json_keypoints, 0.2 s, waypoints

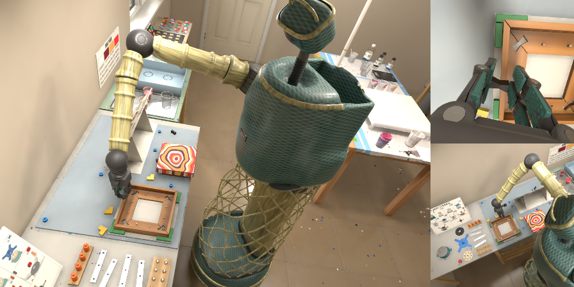R 694 -77 912, -6 -7 -100, -78 62 1, 31. Base. Camera 761 793 2067, -35 -64 -68, -93 34 16
{"arm": {"points": [701.4, -68.5, 1031.3, 713.9, -92.4, 911.6, 674.1, -61.0, 911.9]}, "base": [0.0, 0.0, 0.000]}

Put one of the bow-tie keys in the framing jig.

{"arm": {"points": [701.2, -10.4, 1030.7, 693.9, -26.6, 911.7, 682.5, -10.2, 911.8]}}
